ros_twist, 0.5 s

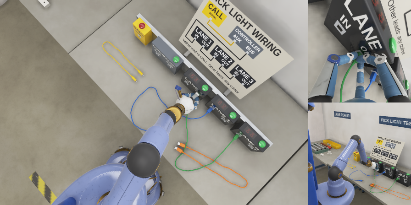R 688 113 63, 79 -3 -61, 25 -89 37, 3, tips 0 -14 145, 0 0 137, -12 9 146. Base. Camera 390 88 1143, 11 13 -98, 72 -69 -1

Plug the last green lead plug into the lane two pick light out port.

twist: {linear: {x: -0.016, y: -0.001, z: 0.000}, angular: {x: 0.00, y: 0.00, z: 0.00}}
gripper: {position: 0.000}
thumb: {thumb_x: 0.000, thumb_y: 0.000, thumb_z: 0.000}
index: {index_x: 0.001, index_y: 0.000, index_z: 0.002}
middle: {middle_x: -0.004, middle_y: -0.004, middle_z: 0.001}
cmd_vel: {linear: {x: 0.001, y: 0.000}, angular: {z: -0.001}}
